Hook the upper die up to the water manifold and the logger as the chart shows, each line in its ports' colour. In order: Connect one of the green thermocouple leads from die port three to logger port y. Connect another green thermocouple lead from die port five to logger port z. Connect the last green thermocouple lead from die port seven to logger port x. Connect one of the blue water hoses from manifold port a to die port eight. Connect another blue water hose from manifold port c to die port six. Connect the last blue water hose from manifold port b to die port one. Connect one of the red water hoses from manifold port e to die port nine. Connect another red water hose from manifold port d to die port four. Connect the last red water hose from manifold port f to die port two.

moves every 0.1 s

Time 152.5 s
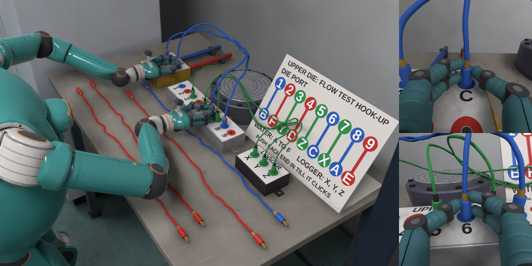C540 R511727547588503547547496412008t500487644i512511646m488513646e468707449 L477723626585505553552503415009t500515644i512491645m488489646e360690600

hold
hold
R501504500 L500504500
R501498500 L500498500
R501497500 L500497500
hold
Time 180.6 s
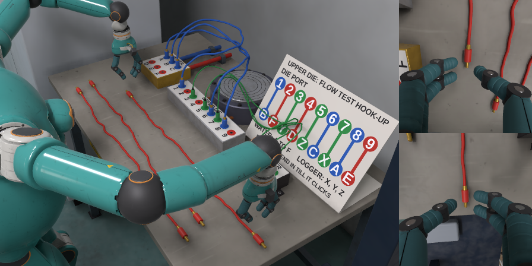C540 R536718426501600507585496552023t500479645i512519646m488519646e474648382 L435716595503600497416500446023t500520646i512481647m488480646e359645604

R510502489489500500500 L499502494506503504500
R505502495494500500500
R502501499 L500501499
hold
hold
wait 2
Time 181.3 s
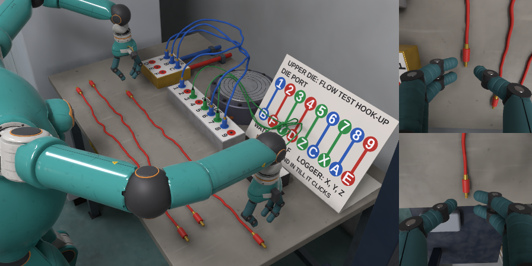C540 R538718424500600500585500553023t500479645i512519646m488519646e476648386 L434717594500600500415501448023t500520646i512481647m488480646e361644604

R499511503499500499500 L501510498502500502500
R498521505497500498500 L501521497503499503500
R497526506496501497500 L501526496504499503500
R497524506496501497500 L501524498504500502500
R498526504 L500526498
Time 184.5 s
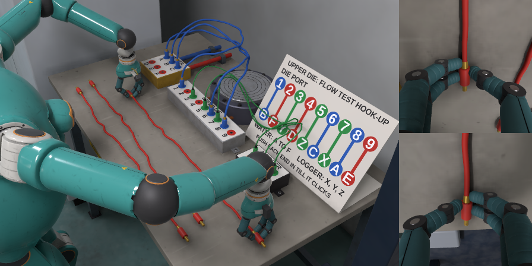C540 R537736427504600494586500552008t500488643i512513645m488515646e478655388 L435735593496600506415500447009t500512644i512488645m488486647e368652603

R497463507501502501500e497483499 L501463500499497499500
R495457509505508503500e497482499 L501458502496492498500
R495452512508513505500e496483498 L502453505493487496500
R495449513511516506500 L502450507490483495500
R493451515513518508500 L501451507488482494500
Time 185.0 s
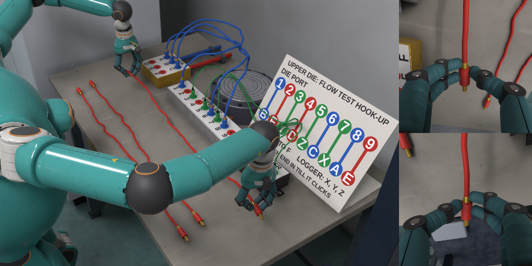C540 R534712433498600505593500537008t500488643i512513645m488514646e476647387 L436711594502600497426499433009t500512644i512488646m488486646e361643603

R493451515514519509500 L500451508487481494500
R493453516514518510500 L500453509486481493500e482486499
R494455520515517510500 L502456511486483492500e484489499
R495457524516516510500 L505457512487484492500
R496462529516514510500 L507462514488485492500
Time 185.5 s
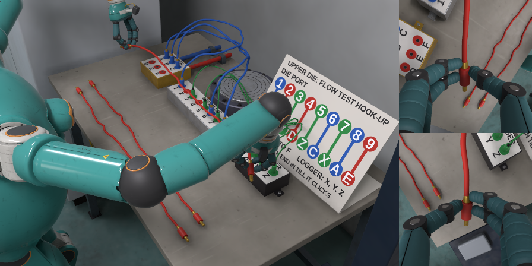C540 R531686444489593535599510506008t500488643i512513645m488514646e475642386 L437686599520595476450488414009t500512644i512488646m488486646e352637603

R498464534516511510500 L510464517489486490500
R499469541516509509500 L514469520491487489500
R501475546517508508500 L517475522492488488500
R503481551517508506500e509503516 L520482524494489488500
R504487554517507505500e509504517 L522487526495489487500
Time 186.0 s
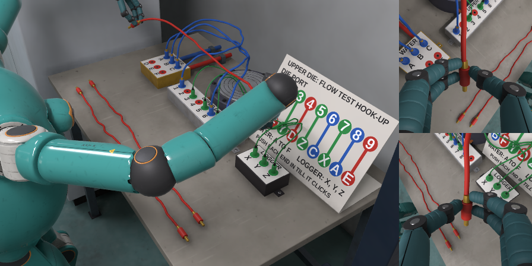C540 R532670467485576563597525494008t500488643i512513645m488514646e479642394 L446669609545584468468481407009t500512644i512488646m488486646e351637603

R506492557518506503500 L524492526496490486500
R507496559518506502500 L525496527498490485500
R507502560519506500500 L526502527500490484500e501509502
R506507560519507498500 L526506527501490482500e498511503
R504511558520509495500 L522510525501490482500
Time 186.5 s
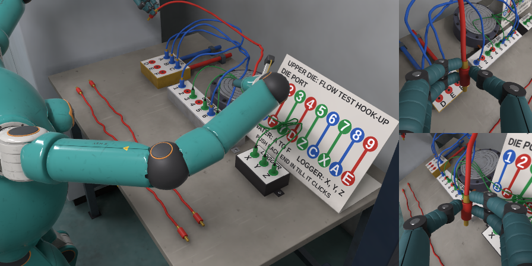C540 R536668499492551585595529492008t500488643i512513645m488514646e484649404 L460667623571566476481485403009t500512644i512488646m488486646e352641604

R502516555520510494500 L518516522502490482500
R499522547519511492500 L513521517503490482500
R495528538517513491500 L507527512503490483500
R490534525515516491500 L499533505504489485500
R486537514514517490500 L492535499504488486500
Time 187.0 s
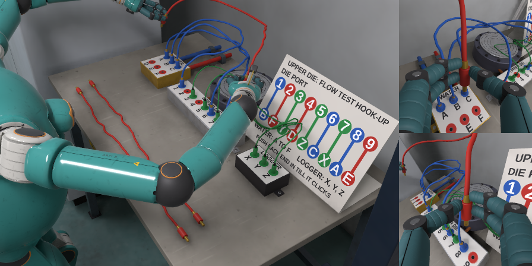C540 R536681523518523596595519477008t500488643i512513645m488514646e485666405 L466680632591542494496493400009t500512644i512488646m488486646e344653607

R484539503511518490500 L487537493505487487500
R483540497509519490500 L484538490505486488500
R484539493507521490500e499511502 L483539489505485489500
R486541493504523491500e500520510 L484539490505483489500e493514500
R490538493501525492500e500526519 L488536491506482489500e502521501
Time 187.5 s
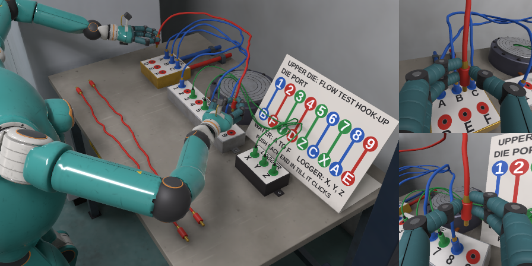C540 R529702521554505584584506446008t500488643i512513645m488515646e484675404 L458700628595521522522500403009t500512644i512488646m488486647e334659606

R493534495498526494500e499530526 L490533493505481490500
R496529498495526496500 L494527496505482492500
R498524501493523498500 L497524497504484495500
R499516504494516500500 L502518497503488498500
R498510505496509501500 L504513496502493499500
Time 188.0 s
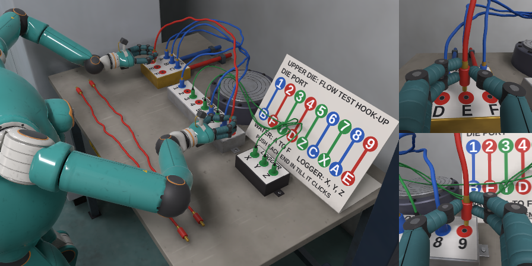C540 R526717520583506556556494417008t500488643i512513645m488515646e483687419 L456714626586508550550504413009t500512644i512488646m488486647e340672606

R499504503 L503507497
R500501502500502500500 L501503499500499500500
hold
hold
R500500500
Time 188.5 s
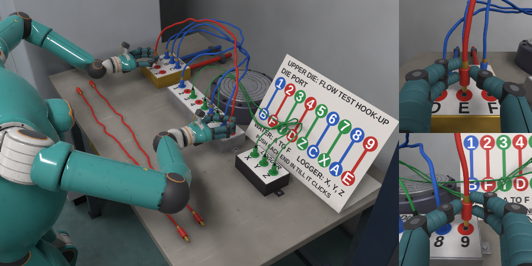C540 R526718520585508552552493415008t500488643i512513645m488515646e482688422 L456716626585507553552504415009t500512644i512488646m488486647e342674606

hold
L499499500
hold
hold
hold
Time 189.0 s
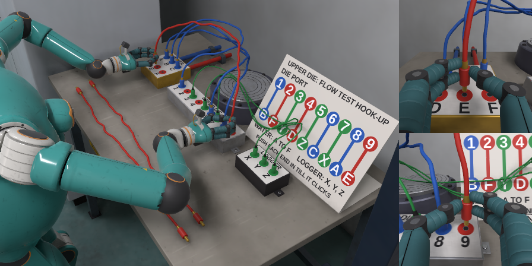C540 R526718520585508552552493415008t500488643i512513645m488515646e482688422 L456715626585508553552504415009t500512644i512488646m488486647e342674606

hold
R501503501 L501503501
R501507502501499499500 L502507502
R501508501 L502508501
R500505500501500500500 L501506500
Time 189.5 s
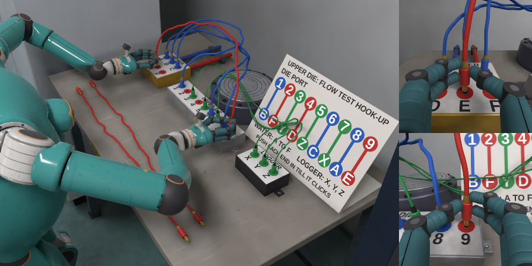C540 R526721521585507553553494415008t500488643i512513645m488515646e482690422 L457718626585508553552504415009t500512644i512488646m488486647e343676606

R500504500 L500505500500500499500
R500506500 L500507500
R500509500 L500508500
R500511500 L500510500
R499512500e498504503 L499512500
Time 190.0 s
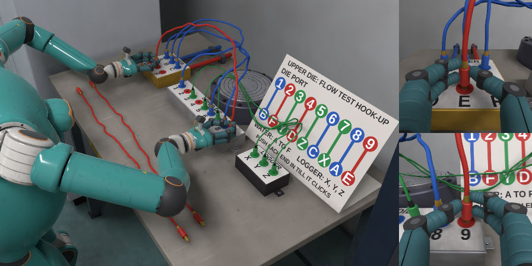C540 R527724521585506552553494415008t500488643i512513645m488515646e481692423 L457721626585506553552504415009t500512644i512488646m488486647e344679605

R499514500e499504503 L499514500
R500514500i500482492m500479491 L499513500
R500515500 L499515500
R500514500 L500513500
L499512500
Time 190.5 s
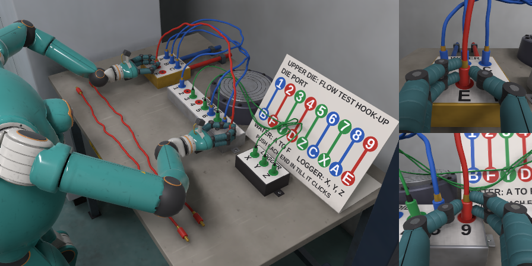C540 R526726521585504552553494415008t500488643i512513645m488515646e480694424 L457723626585505553553504415009t500512644i512488646m488486647e345681605

R500513499
hold
hold
hold
hold
hold
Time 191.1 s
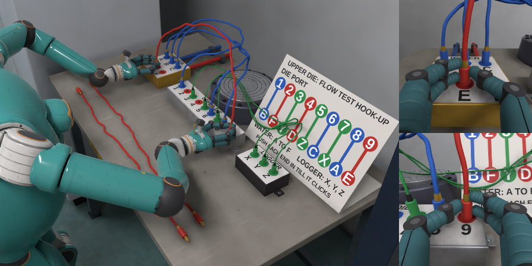C540 R526726521585504553553494415008t500488643i512512645m488515646e480694424 L457723626585504553553504415009t500512644i512488646m488486647e345681605

R500512499
hold
hold
hold
hold
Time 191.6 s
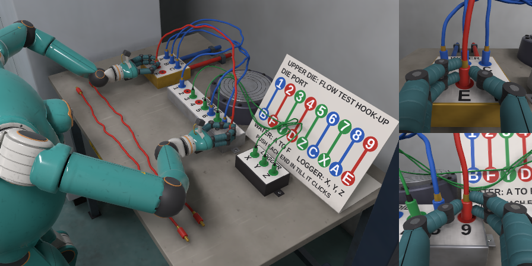C540 R526726521585504553553494415008t500488643i512512645m488515646e480694424 L457723626585505553553504415009t500512644i512488646m488486647e345681605

hold
hold
R500505499 L499504500
R500499500 L499498500
R500497500 L500497500
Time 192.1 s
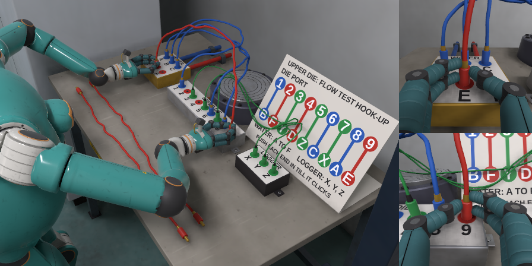C540 R527726521585506553553494415008t500488643i512512645m488515646e481693423 L457723626585506553552504415009t500512644i512488646m488486647e344680605

R500498499
R500502499 L499501500
R500505500 L499504500
R500506500 L499505500
hold
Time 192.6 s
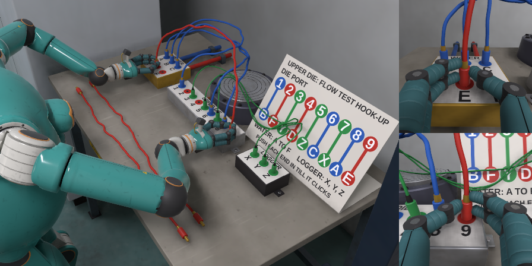C540 R527726521585506553553494415008t500488643i512512645m488515646e481693423 L457723626585506553552504415009t500512644i512488646m488486647e344680605

hold
hold
hold
hold
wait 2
R500503500t500522489 L500502500i500519491
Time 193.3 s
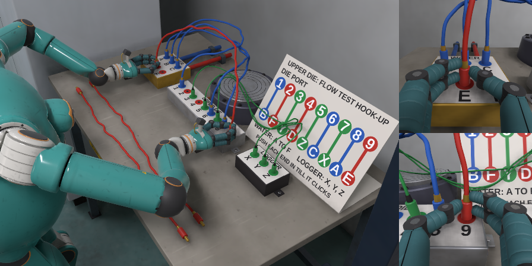C540 R527726521585506553553494415008t500488643i512512645m488515646e481693423 L457723626585506553552504415009t500512644i512488646m488486647e344681605

R499500499t500514494i500489496m500486495 L499499499t500483491i500513494m500515493e501494501
R495499496t500501500i500501500m500498499 L496497498t500497498i500501499m500503498
R490497493t500491502i500507501m500505500 L492496495t500507501i500494501m500496500
R484495488t500490502i500509501m500506500e501497491 L487495492t500508501i500493501m500495500
R480495483m500507501e501496487 L483495490t500508501i500493501m500494500
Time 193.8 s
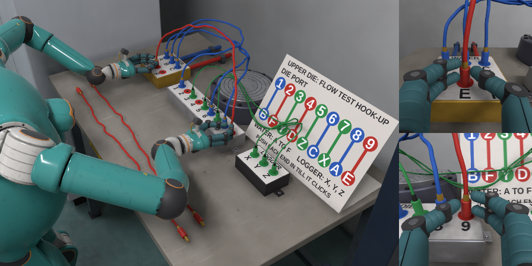C540 R523724519585506553553494415018t500482644i512517646m488517646e481692420 L454722625585507553552504415016t500517645i512484646m488484646e342678606

R480496479500499500500t500496501i500504501m500503501e500496481 L481495490500501501500t500504501i500496501m500497501
R480495475500498501500e499494474 L479494490499502502500t500501500i500499500m500499500
R480495471498494501500e499487465 L477494490499505505500
R480494469496489501500e499478458 L476494489499508509500t500499500
R482494468494484502500e497467451 L475493490500512512500
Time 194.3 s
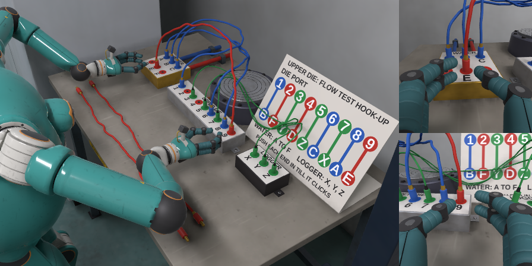C540 R512721505580509560561492421026t500478645i512521647m488520647e481686405 L442718619587514547546507412023t500521645i512481647m488481647e331668606

R484495467492481503500 L475495490500514515500
R486494466489480503500 L475495491500516517500
R487494465487479503500 L474494491500517518500
R488495464485479504500 L473494491500518518500
R490495464483479504500 L473495492500519519500
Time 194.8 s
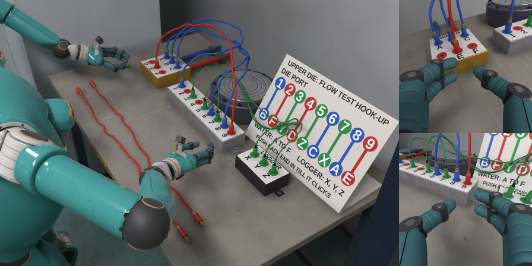C540 R503717487553528580585485449025t500478645i512521647m488520647e473661378 L428715613589540521515517403022t500520645i512481646m488481647e315648601

R492495463482480504500 L473494492499519519500
R493495462482480504500 L473494493499519518500
R493496461481480505500 L472495493500520518500
R494496460481481504500 L471496493501520519500
R494497460480481503500 L471497493503520520500
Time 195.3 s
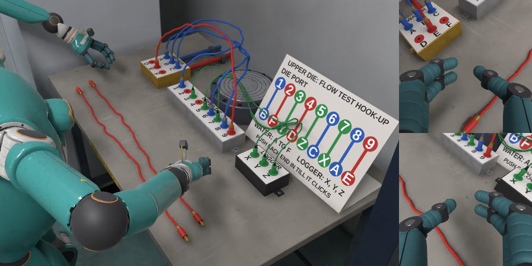C540 R497714467520558579598483488025t500478645i512521647m488520647e457642364 L413712609573568492475515404022t500520645i512481646m488481647e307637594

R494498461479481503500 L472499493505521520500
R495499462477482501500 L473500493506521520500
R495500462476482499500 L474501492507520521500
R495503462474483498500 L474503492509519521500
R496504464473484496500 L474505492511519521500
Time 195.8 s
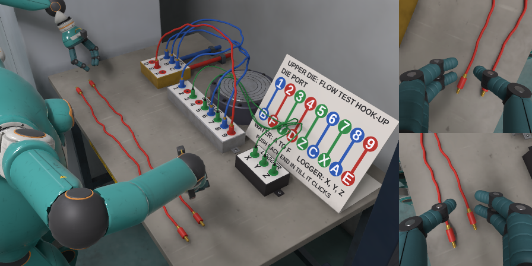C540 R492714446495586551596489527025t500478645i512521647m488520647e452637362 L397713604538591481437510423022t500520645i512481646m488481647e307636594

R496505469473486495500 L477506493512518520500
R497505474474487494500 L481506494512516518500
R498505479477488493500 L485506495511514515500
R498504484480490493500 L488505495510512512500
R498504490486494495500 L491504496508507509500
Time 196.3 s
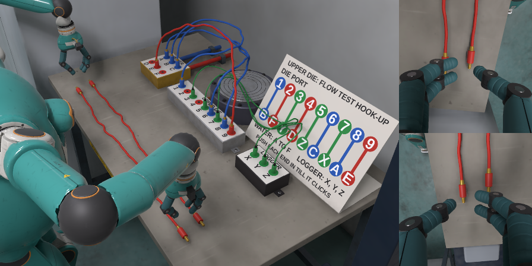C540 R489717431496599512587498549025t500478645i512521647m488520647e455638364 L387716602507600494418502443022t500520645i512481646m488481647e311638596

R499503494491498496500 L495503497505503505500
R499502497 L498502498502501503500
hold
L500501499500500500500
hold
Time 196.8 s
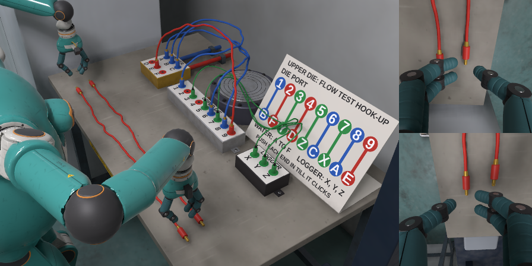C540 R489718429500600500585500552025t500478645i512521647m488520647e457639365 L385717601500600500415500447022t500520645i512481646m488481647e312639597

hold
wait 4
L499501500
hold
hold
hold
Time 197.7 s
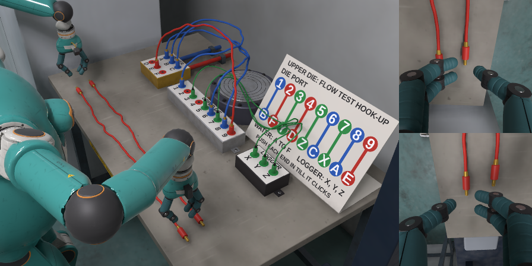C540 R489718429500600501585500552025t500478645i512521647m488520647e457639365 L384717601500600500415500447022t500520645i512481646m488481647e312639597

R498510504498500499500t500502499i500498499m500498499 L502510498501500501500
R496520508496501498500t500506498i500495498m500495498 L503520496503500502500
R495525511496501497500t500502500i500498500m500498500 L504524495504500503500
R496524510497501497500t500505499i500496499m500496499e516517509 L504524496504500503500
R497526506t500509497i500493498m500493498 L501527497
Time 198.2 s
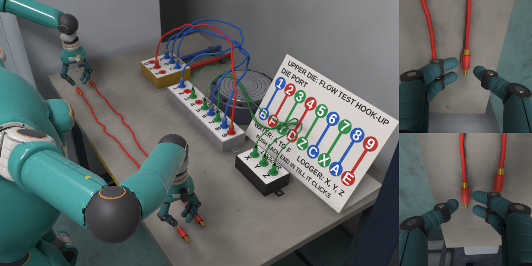C540 R487729433503600494586500551017t500482644i512517646m488517646e463644369 L386728599495600506415499447022t500520645i512481646m488481647e317644600

R499528502t500498501i500501501m500502501 L500528498
R501520500500500499500 L500520500501500499500
R499516500m500505502 L500516500
R500512500 L500512500
R500510500 L500509500
